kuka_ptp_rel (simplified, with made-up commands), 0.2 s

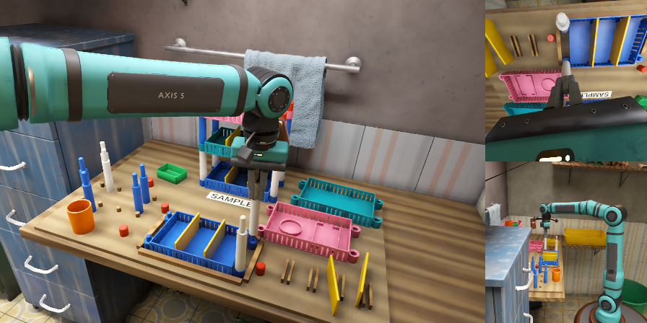R joints 23 1 98 0 81 -47, 621 -240 169, 0 0 -100, -41 91 0, 11. Camera 111 -514 563, 75 46 -48, 55 -84 5

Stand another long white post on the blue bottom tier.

PTP_REL {A1 -0.02, A2 0.09, A3 0.74, A4 0.00, A5 -0.84, A6 0.02}
GRIP(0.0)
